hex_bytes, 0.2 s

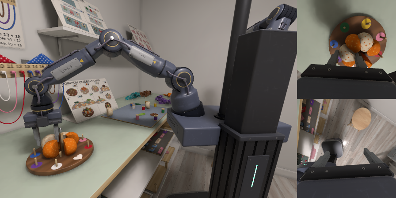R 673 5 1063, 0 100 0, 99 0 11, 110. L -396 299 492, 1 100 0, 88 -1 47, 49. Base. Camera 378, 1 23 97, 100 -3 0

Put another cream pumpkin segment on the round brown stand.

8008008008008008000007FA806868800800800A53800800800
